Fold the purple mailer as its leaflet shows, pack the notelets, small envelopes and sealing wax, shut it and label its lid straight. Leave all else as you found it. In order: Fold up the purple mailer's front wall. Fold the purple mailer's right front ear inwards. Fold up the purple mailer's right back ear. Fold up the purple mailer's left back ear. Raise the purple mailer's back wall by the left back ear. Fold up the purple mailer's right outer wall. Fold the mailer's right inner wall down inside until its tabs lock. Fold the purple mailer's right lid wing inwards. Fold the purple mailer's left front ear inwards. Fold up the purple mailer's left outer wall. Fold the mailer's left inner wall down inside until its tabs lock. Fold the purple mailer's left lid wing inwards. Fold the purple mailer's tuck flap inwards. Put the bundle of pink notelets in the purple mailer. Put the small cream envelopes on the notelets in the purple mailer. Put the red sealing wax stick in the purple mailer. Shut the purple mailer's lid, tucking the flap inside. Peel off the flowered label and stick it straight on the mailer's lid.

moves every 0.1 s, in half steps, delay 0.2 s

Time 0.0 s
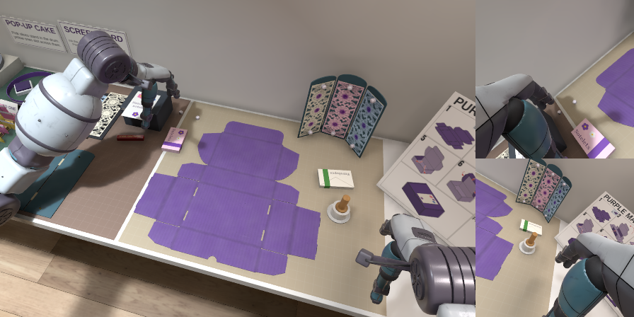C550 R574653309500600499544501590119t521486652i530630654m506630655e543597173 L449657422500600500456500410119t521513652i530370654m506370654e356665348

hold
R500492500 L500490500e506496497
R501472503e493512501 L501470503e515482490
R501452503503500499500e489510503 L501450503503500499500e520464484
R501442503e491496504 L502440501e519452483
R500444500e493482505 L501442498e517450482
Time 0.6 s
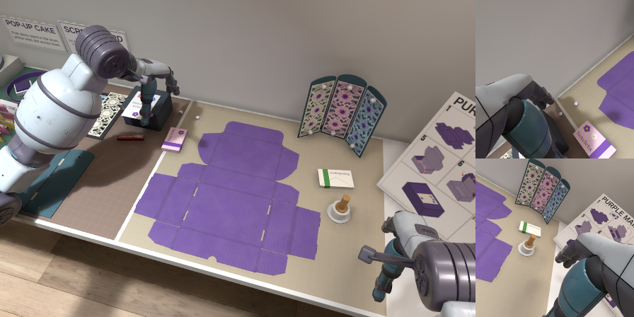C550 R574647310500600500544500590119t521486652i530630654m506630655e542598173 L449650422501600500456501410119t521513652i530370654m506370654e359661347

R499452502e494476503 L499452502e513452480
R498470499e494474503 L498474499e508458473
R498492499497500501500e492482502 L499496497497500501500e503468465
R498508499e494498503 L497512496e503488474
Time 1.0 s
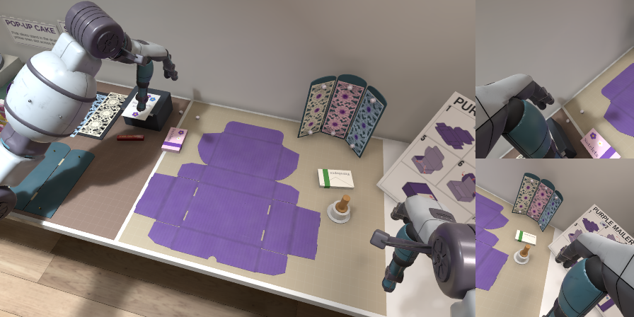C550 R574637309500600501544500590119t521486652i530630654m506630655e541594174 L450640422501600501456501410119t521513652i530370654m506370654e362650342

Re497504501
hold
hold
hold
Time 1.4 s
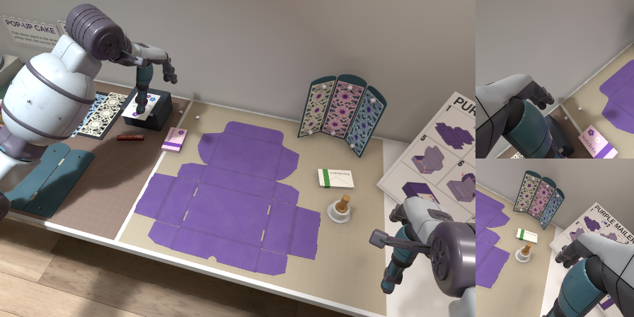C550 R574638309500600500544501590119t521486652i530630654m506630655e540594174 L449641422500600500456500410119t521513652i530370654m506370654e362649339

B499499501
B497493506
B493486514
L504498497 B489478521
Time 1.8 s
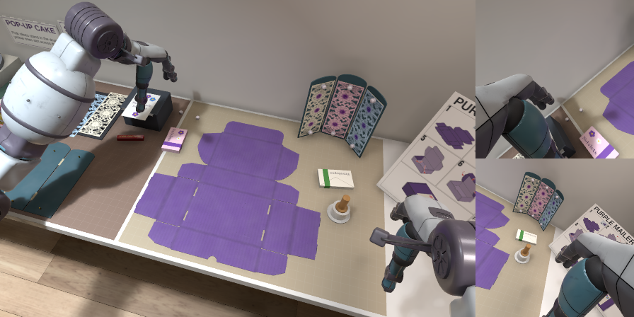C550 R574638310500600499543501590119t521486652i530630654m506630655e541593174 L448642422500600500457500410119t521513652i530370654m506370654e362649338

B487472526
B485468530
B484467532
R500500500 B485467531
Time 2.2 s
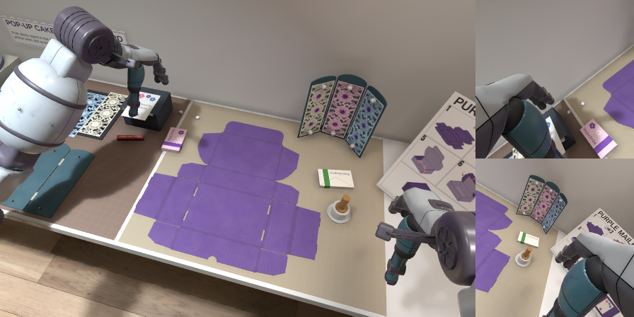C550 R576638314500600499537501593119t521486652i530630654m506630655e553593177 L443641416500600500463500407119t521513652i530370654m506370654e362649327

B486470528
B488476523
B491483517
B495490510
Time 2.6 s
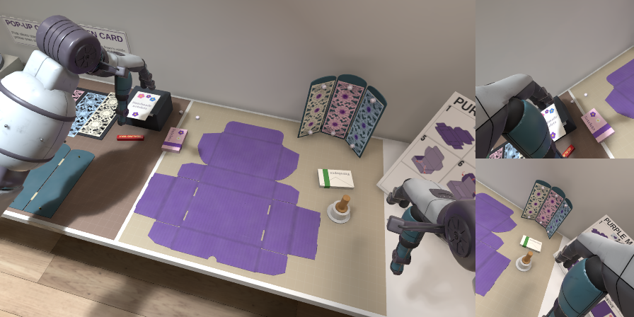C550 R578638318500600499529501596119t521486652i530630654m506630655e566593180 L437641409500600500471500404119t521513652i530370654m506370654e363649314

hold
hold
hold
hold
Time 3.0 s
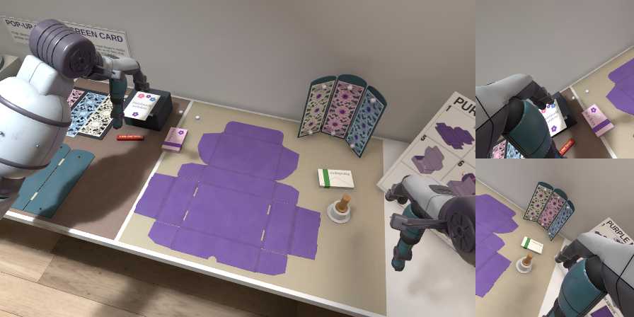C550 R578638320500600499527501596119t521486652i530630654m506630655e568593181 L435641408500600500473500404119t521513652i530370654m506370654e364649311

hold
hold
L500500500i499500500m500506500
Li496500500m500535495
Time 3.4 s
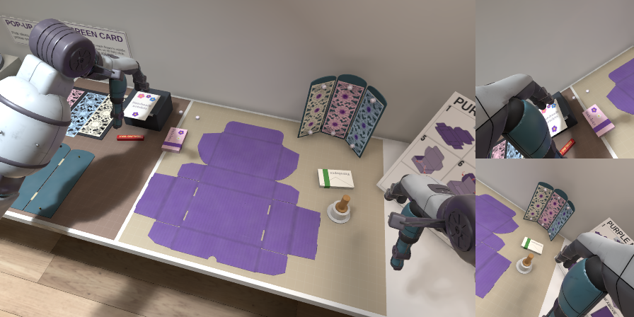C550 R578638320500600500527501596119t521486652i530630654m506630655e568593181 L435641408500600500473500404119t521513652i530370654m506370654e364649311

Li494500499m501564471
Li493500499m502564449
Lm503539446
Lm502514466
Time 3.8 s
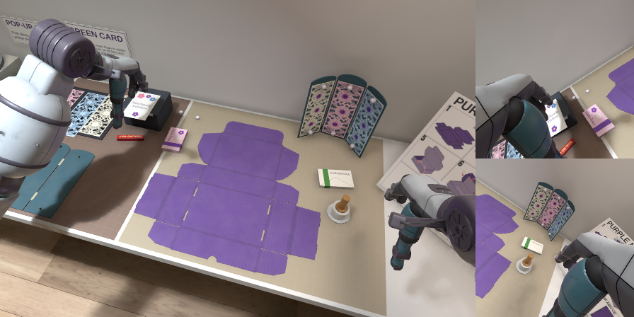C550 R578638320500600499527501596119t521486652i530630654m506630655e568593181 L435641408500600500473500404092t521514652i524371653m507432628e364649311

hold
Lm500501496
hold
hold
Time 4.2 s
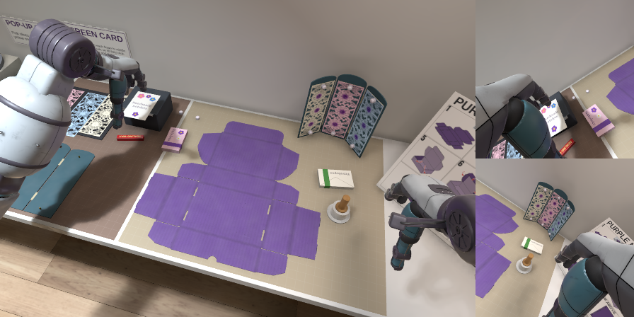C550 R578638320500600499527501596119t521486652i530630654m506630655e568593181 L435641408500600500473500404085t521514652i522370653m508446593e364649311

Ri498500500m500488500
Ri495500500m500458491
Ri493500499m501433464
Ri494500499m503440445
Rm501467454
Rm500490474
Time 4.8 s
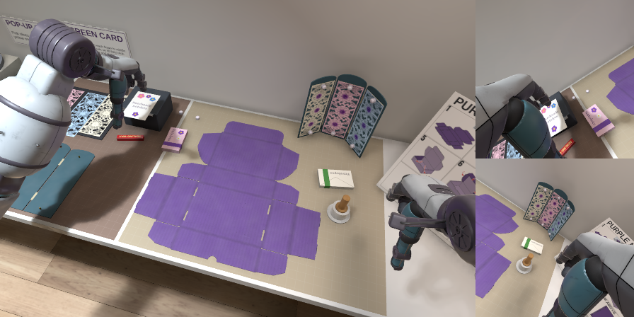C550 R578638320500600500527501596094t521486652i525629653m508574634e568593181 L435641408500600500473500404085t521514652i522370653m508446593e364649311

Rm501497491
Rm501499494
hold
L503500500
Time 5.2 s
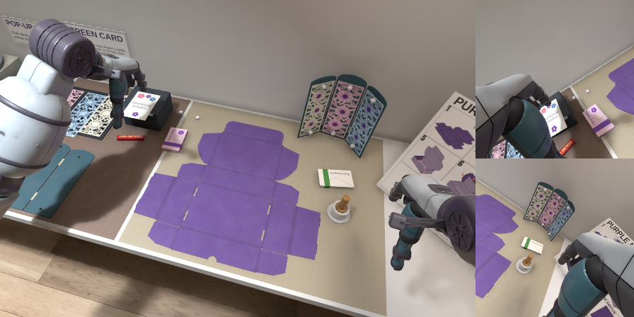C550 R578638320500600500527501596085t521486652i522629653m508554596e568593181 L435641408500600500473500404085t521514652i522370653m508446593e364649311

L511496499500506500500
L526492493502514501500e498492512
L546486488503524503500e495484519
L563484479503536503500e494478526
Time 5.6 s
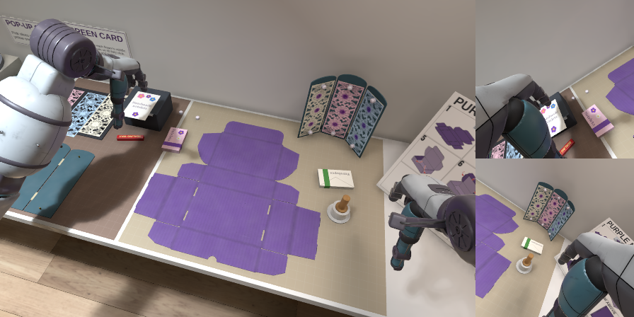C550 R578638320500600499527501596085t521486652i522629653m509554593e568593181 L436641408500600500470500405085t521514652i522370653m508446593e364648312

L578478474504544501500e495472532
L586482464504552501500e491468536
L594480455503558503500e490462541
L594484445503562503500e490456544
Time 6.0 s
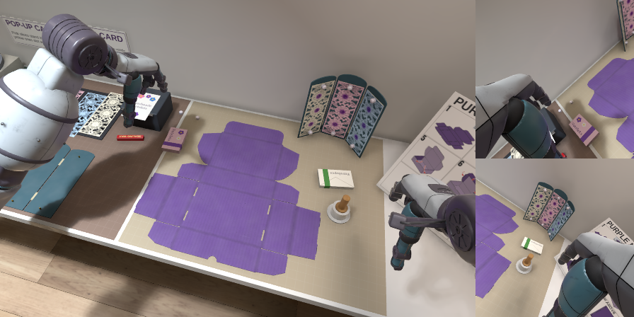C550 R578638320500600499527501596085t521486652i522629653m509554593e568593181 L451637403498600503446502416085t521514652i522370653m508446593e363642319

L590490437503564503500e486454545
L581496432500566503500e486450545
L571502429499564502500e484448544
L558504429497562500500e483446543
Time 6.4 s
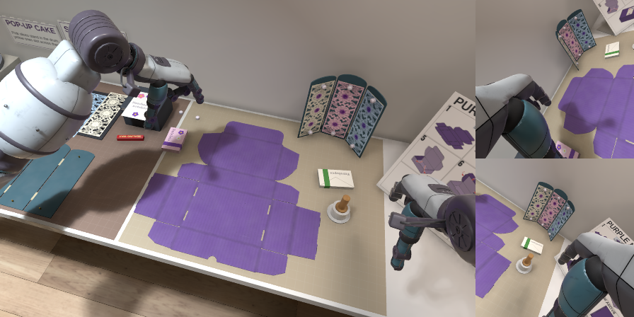C550 R578638320500600499527501596085t521486652i522629653m509554593e568593181 L472635389497600508411501454085t521514652i522370653m508446593e361632328

L545512429494558501500e483448540
L532514436492552501500e482448537
L523514441492546501500e483450533
L513514449491540498500e483454527
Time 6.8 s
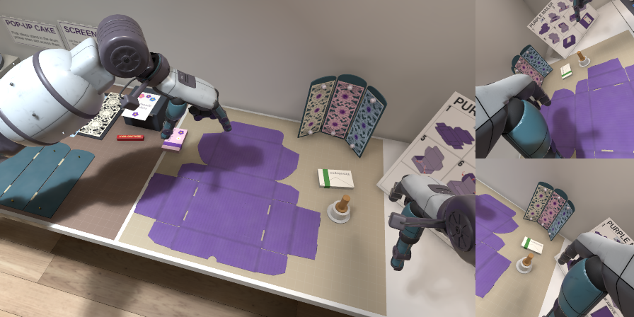C550 R578638320500600499527501596085t521486652i522629653m509554593e568593181 L481636376497600508401498490085t521514652i522370653m508446593e357621337

L507514459491534498500e484458523
L503514468491528498500e486464520
L499512476491522498500e489470517
L498508483493514499500e491480511
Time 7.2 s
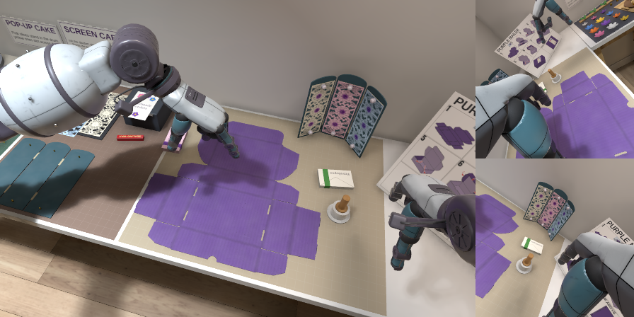C550 R578638320500600499527501596085t521486652i522629653m509554593e568593181 L484640366499600503402498519085t521514652i522370653m508446593e354612342

L498502490496508499500e495486506
Le496494502
hold
L500500500
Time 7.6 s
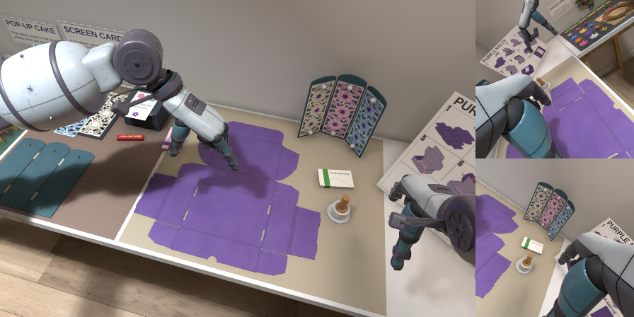C550 R578638320500600499527501596085t521486652i522629653m509554593e568593181 L484641363500600500404500527085t521514652i522370653m508446593e353608344

hold
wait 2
R480504499503500500500t500503501i499489502 L500506500t500497501i500511502
R459508500508500499500t500507501i499486502 L500512500t500493501i500514502
R435512501513502500500t500510501i500485501 L500518500t500490501i500515501
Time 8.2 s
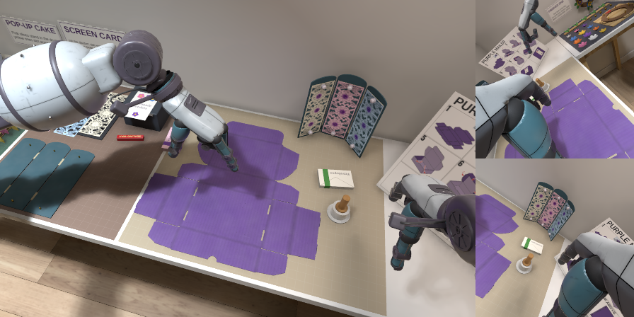C550 R577638320500600500527500596085t521486652i522629653m509554593e568594181 L484641363500600500404500527085t521514652i522371653m508446593e353609344

R421514502516502500500t500511500i500488500 L500520500t500489500i500512500
R413518502518500500500t500510500i500489500 L498526499t500490500i500511500
R411518502518500500500t500510500i500489500 L498530499t500490500i500511500
R411516502517502501500t500511500i500489500 L500532500t500489500i500511500
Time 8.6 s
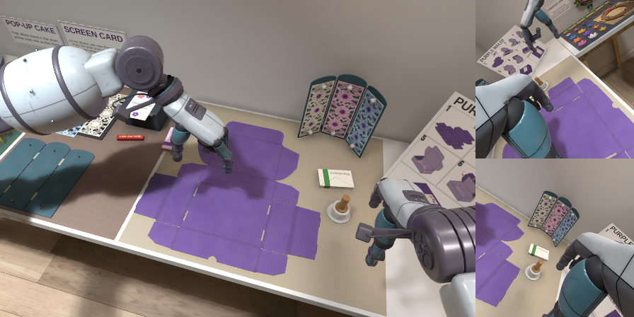C550 R561642320500599511528489596061t522500653i521609654m509554593e562605176 L484646363500600500404500526062t522500653i522391654m508446593e353611343

R411518502517502501500t500511500i500494500 L502534501t500489500i500506500
R411520502518500500500t500512500i500495500 L500536500t500488500i500505500
R411520502518500500500t499500500i500499500 L500538500t499500500i500501500
R411516502518500500500t500506500i501490500m500500498 L500536500t500494500i500509500m500500498
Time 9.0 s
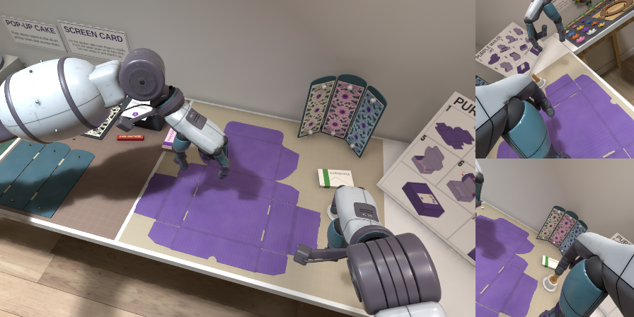C550 R544645321500598522529479593045t522511653i521599654m509554593e552621173 L484652363500600500404500527046t522489653i522401654m508446593e353614341

R411518502517500501500t500501500i500499500m499500500 L500536500t499500500i500501500m500500499
R412518503517500501500t500505500i500499500 L500536500t500495500i499501500m500500501
R412518503518502500500t500501500i500502500m500500501 L500538500t500499500i500499500m500500501
R411518502518502500500t501511499i501490499m500500498 L500536500t501489499i501511499m500500499
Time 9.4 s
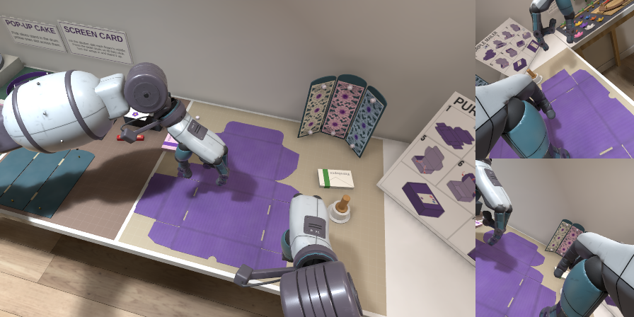C550 R525648322501594535529467590038t521516653i522594654m508554592e537637170 L484660363500600500404500527039t521485653i522405654m508446592e353617339

R412522500517500501500t500501500i500501500m500501500 L500534500t500499500i500499500m500499500
R418530502517500501500t500502500i499500500 L500530500t500498500i500499500m500500501e500506497
R428544503516500500500i499506500 L500530500i499494500m500500501
R455562502m500500501 L500524500
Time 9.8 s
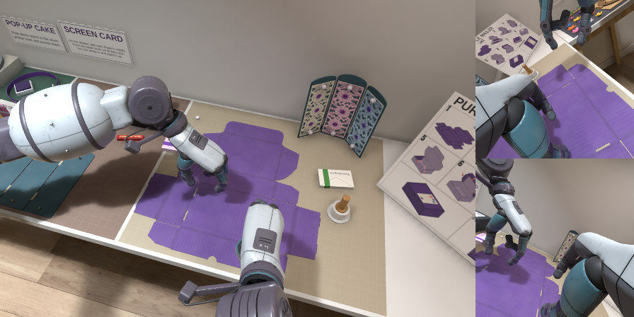C550 R507653323501589546530455584031t522521653i522592654m508554592e516651167 L484667363500600500404500527032t521479653i522408654m508445592e353620337

R482574500503500500500i500502500 L500520497
R499566502 L501514498
R502550501 L502512501
R500526500
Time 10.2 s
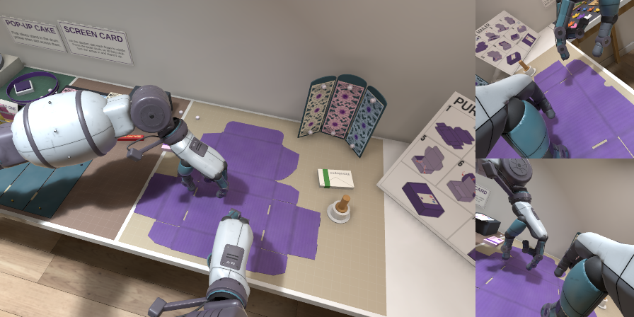C550 R498666323502586551530451582034t521520653i522596654m508555593e502657163 L483672363500600500404500526035t521480653i521404654m508446593e353622336

L500502500
hold
hold
R503522497 L497520500
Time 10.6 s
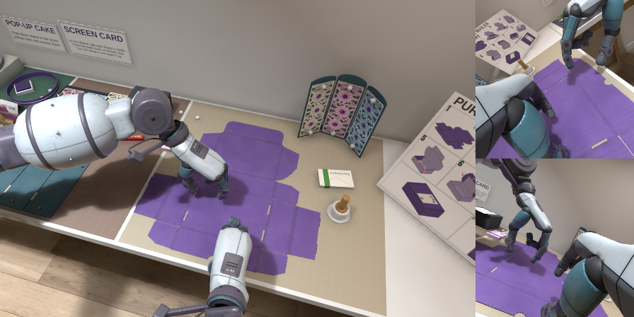C550 R498670323502586551530450582035t521520653i522596654m508555593e501657162 L484673363500600500404500526035t521480653i521404654m508446593e353622336

R504542495e493496486 L496538502
R503542497e493498489 L494540501
R503526503 L499528502
R504514511 L500530500
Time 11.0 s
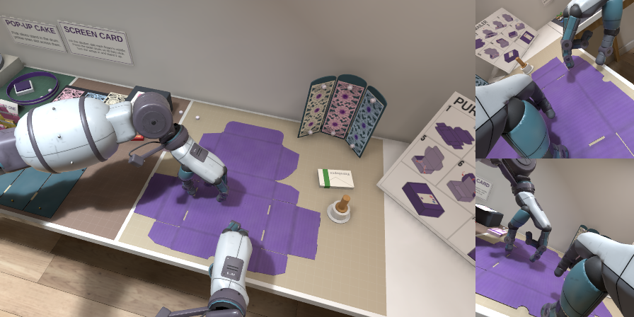C550 R499676322502586551530451582035t521520653i522596654m508555593e500657160 L483678363500600500404500527035t521480653i521404654m508446593e353624335

R505504519t500499500 L500530500
R507504524 L500530500i500499501
R506502521
R507504516 L497530500i500498501
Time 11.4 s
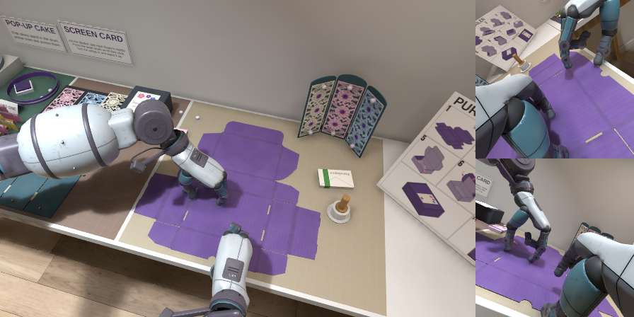C550 R499678325502586551530451582036t521519653i522596654m508555593e500657164 L483681363500600501404500526035t521481653i521406654m508446593e354625334

Li500497501
Lt501497501i500496501
Rt501505500 L497532500499502502500
hold
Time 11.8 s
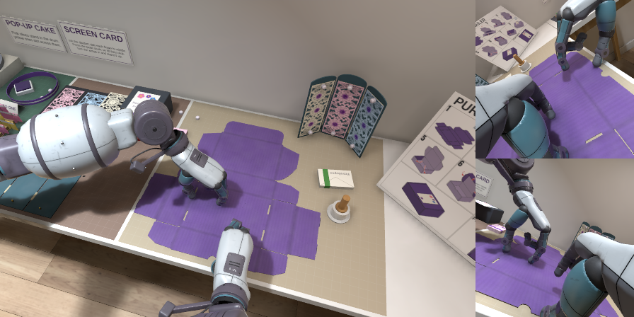C550 R500677326501587550530452582038t521516653i522596654m508555593e501658165 L483681363501600500403501526035t521482653i521406654m508446593e354625334

Rt501506500 L499532502
R504506511503500497500 Li500496501
R498500512500500487500t501507500 Li500495501
R494492513497502475500 Lt501497500
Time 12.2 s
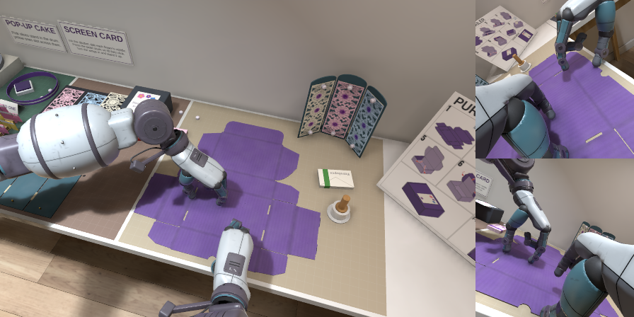C550 R500677326502587550530452583038t521517653i522596654m508555593e501658165 L483680363500600500404500527035t521481654i521406655m508446593e354625334

R490486515494508469500t500508500 Li500494500
R492484516493516468500t500510500
R497480516493522476500t500511500 Li500494500
R504478514496526486500t501512500 Lt500497499i500494500
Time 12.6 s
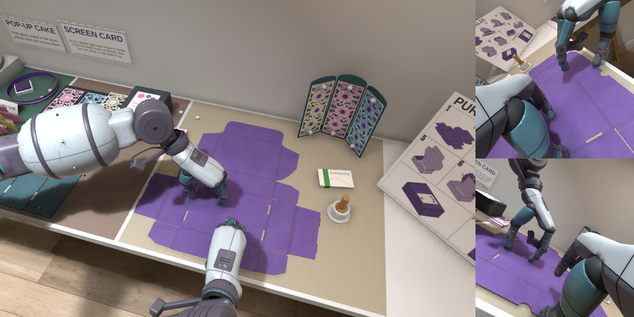C550 R499676327518587546524451584040t521515653i522596654m508555593e492663170 L483680363500600500404500527035t522480654i521405655m508446593e354625334

R509474518494520495500t502513499
R511472522490510502500t502513499
R517472532487500510500t503513499 Lt500498500i500495501
R521476541485494516500t503513499
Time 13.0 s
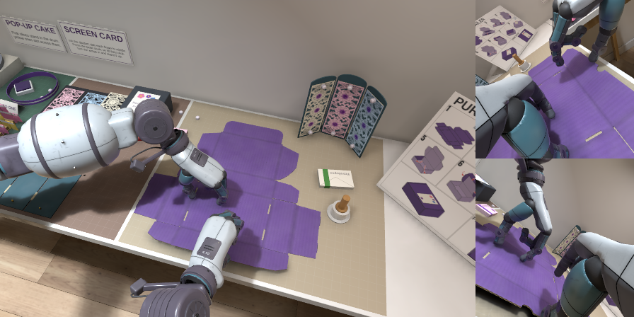C550 R499670329531588536533455583037t520518654i522596654m508555593e481669179 L483681363501600500404500527035t522480653i521403654m508446593e354625334

R522480546485488519500t504512499e582494577
R522488552485484521500e587486574
R522498555485480521500e578482569 Lt499498501
R521506556486482520500t503506499e563482565
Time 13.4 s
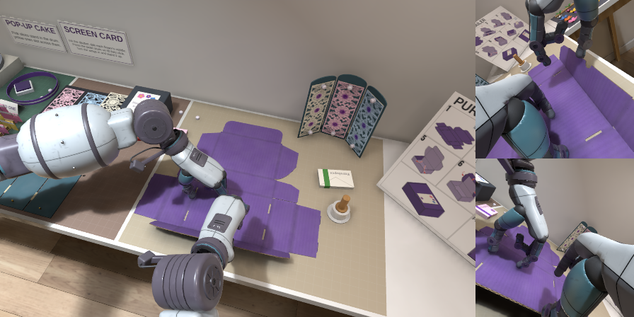C550 R501666335519594528532467589032t520523653i522596654m508555593e496668195 L483681363501600500404501526035t522480653i521404654m508446593e354625334

R518512551490488512500t503501499
R514516545t502498500
R511518540503498500500t501495500 Lt499499500
R508520535508500499500t500494501
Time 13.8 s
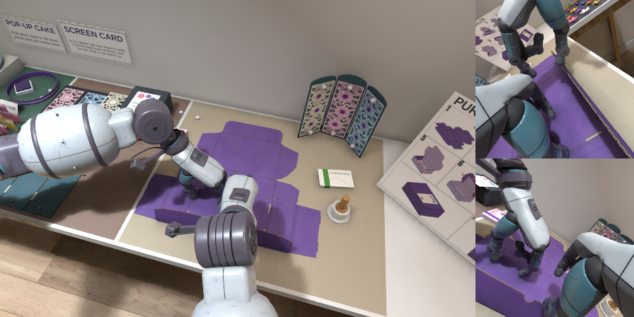C550 R505667345506598520526479594025t523529652i522596654m508555593e505665207 L483680363500600500404500526034t522480653i521404654m508446593e354625334

R507522526514500499500t500493501
R507518514515498497500t500493501 Lt498499500
R504500485504486498500t500493501
R505480460492474501500t499495501
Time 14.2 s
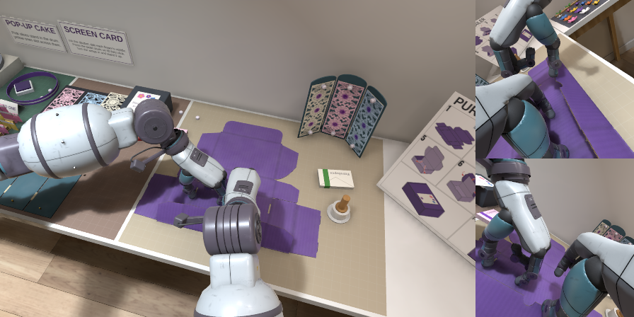C550 R506670351507596526525473593030t523524653i522596654m508555593e504666207 L483680363500600500404500526034t522480653i521404654m508446593e354625334

R509474445486468501500t499496500 Li501495501
R513480443487464503500
R517486447486464501500t499500500
R521490452486464501500t499501500
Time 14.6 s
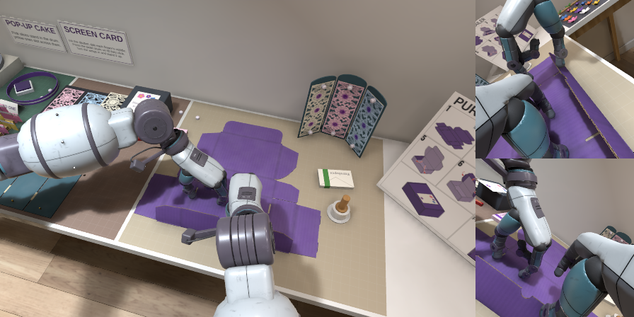C550 R506666342503597522508478597037t522518653i522596654m508555593e521657199 L483680363500600500404500526035t522480653i521404655m508446593e354625334

R519496461486462501500t499502500
R518500468487462500500 Lt497500500
R519502474490460500500t500502500
R518504478491460498500e552448496
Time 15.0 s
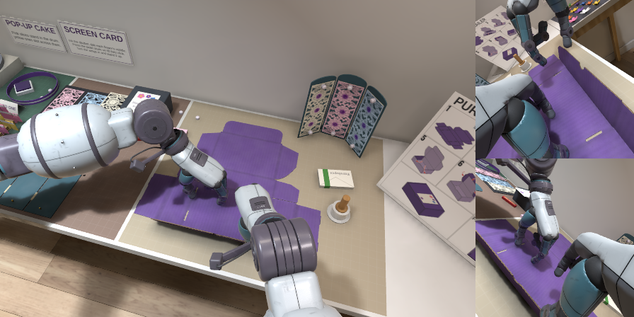C550 R509664332498599513481486597036t521518653i522596654m508555593e538643193 L483680363501600500403501526034t522480653i521404655m508446593e354625334

R518506481493460499500 Li500494501
R515506481494460501500
R516506480497460500500
R515506481500460503500 Li500493500
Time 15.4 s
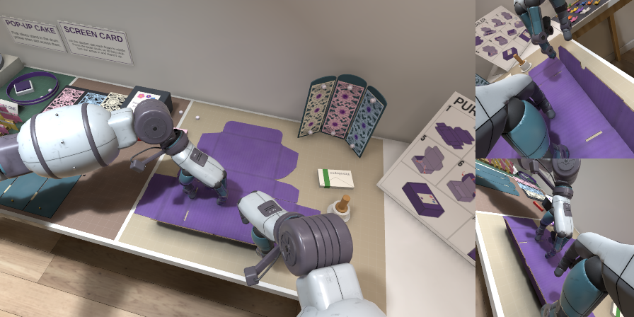C550 R512664326497600508454492589035t521520653i522596654m508555593e548633193 L483680363501600500403501526035t522480653i521405655m508446593e354625334

R514504483503460505500
R514504483505462507500e508490499 Lt496500500
R515506484506464508500e502500501
R514510486508464512500
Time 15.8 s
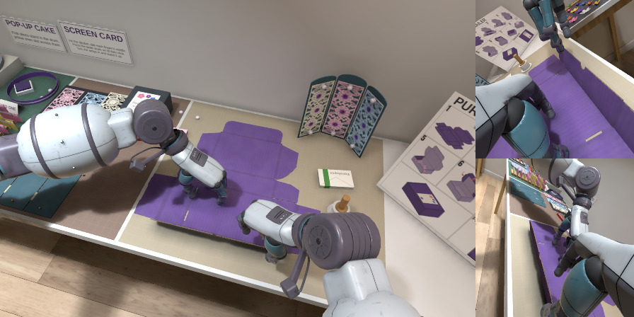C550 R515664322493599508431489571035t521520653i522596654m508555593e552628192 L483680363501600500404500526035t522480653i521404655m508446593e354625334

R514512489509466518500
R513512490510468519500
R509512495509476518500
R507512498506484515500
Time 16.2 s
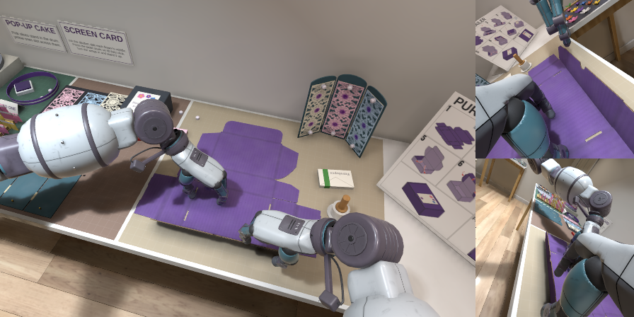C550 R517666318478597513416475548035t521520653i522596654m508555593e551630193 L483680363500600500403500526035t522480653i521404655m508446593e354625334

R508510499504486514500
R509510502503488513500
R507508504502492507500
hold
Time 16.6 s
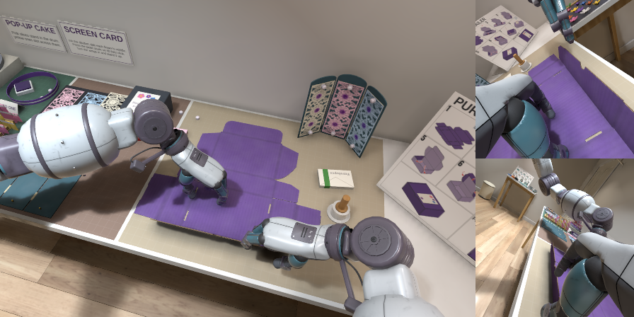C550 R517667317468593515415464538035t521520653i522596654m508555593e548633195 L483680363500600500403500526035t522480653i521404655m508446593e354625334

hold
Li501493501
Lt496501500
hold
R502506504499500502500
R503508505
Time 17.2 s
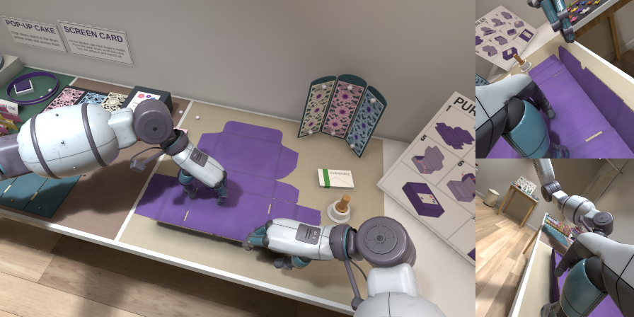C550 R518667317466593515414463536035t521520653i522596654m508555593e548633196 L483680363501600500403501526035t522480653i521404655m508446593e354625334

R503506505 Li501492500
hold
hold
hold
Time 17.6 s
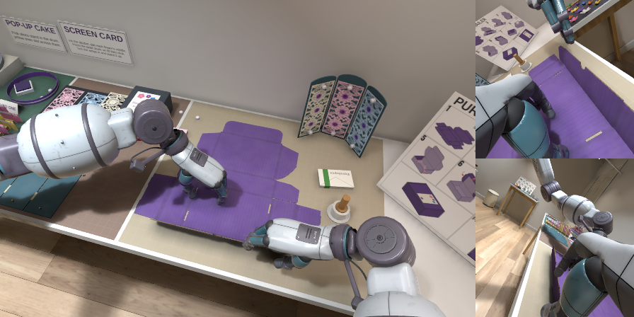C550 R518668318465593515415462536035t521520653i522596654m508555593e548634196 L483680363501600500403501526035t522480653i522403655m508446593e354625334

R508508506502496507500 Lt498499500i500498500
R512514507504490514500 Lt500495500i500504500m500500498
R514518509504488517500 Lt500491499i500508499m500501496
R515518510506488518500 Lt501489499i501510500
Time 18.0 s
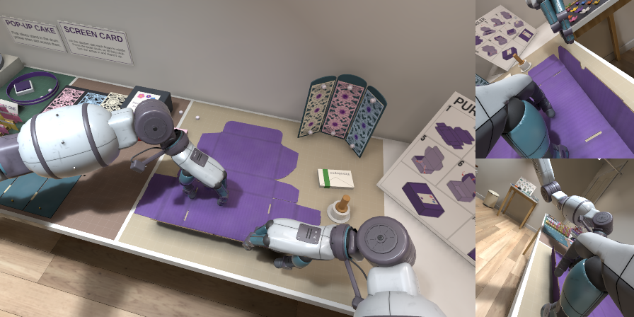C550 R519668318462591515415459534035t521520653i522596654m508555593e547635198 L483681363500600500403500526036t521480653i522402654m508446593e354625334

R517522517507488524500 Lt501489499m500500496
R519524524508488528500 Lt501490499m500500496
R519520536505490525500 Lt500495500i501507500m500500496
R520510548504494517500 Lt500497500i501505500m500500496
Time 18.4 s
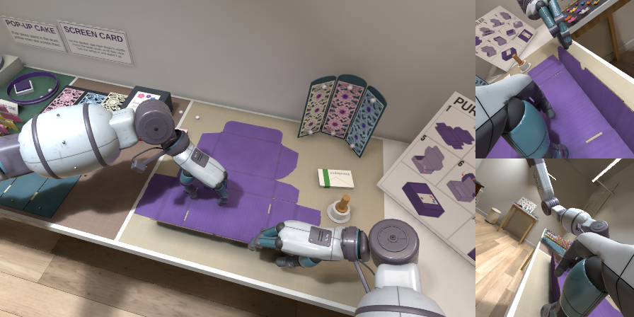C550 R521671320447583516420444524035t521520653i522596654m508555593e542640207 L484680363501600500404501527032t521478653i521405654m509446588e354625334

R515504554502496507500 Lt500498500i500503500m500500496
R507504552 Lt500499500m500499498
R498502553498500499500 Lt500499500i500502500m500499501
R490502554 Lt500501500i500501500m500500504
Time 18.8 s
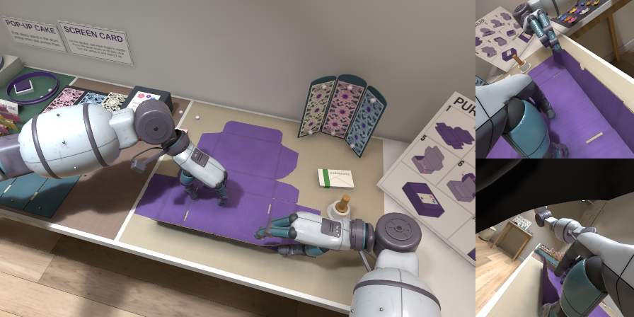C550 R524673329437576516426435518035t522520653i522596654m508555593e540642221 L484680363501600500404501527032t522478653i521405655m509446583e354625334

R478502549t499500500 Lm500500504
R470502540 Lm500500504
R460502530 Lm500500503
R455504520e489508501 Li500500501m500500503
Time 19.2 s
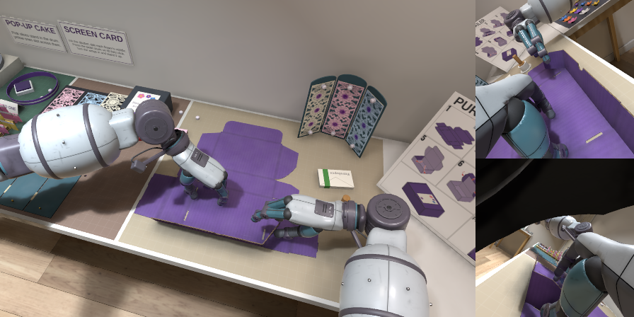C550 R521673339437576516426435519035t522520653i522596654m508555593e537643229 L484681363501600500404501527032t522478653i521405654m509446586e354625334

R454504509
R454504499 Lt500501501m500500502
R453504488
R457502480
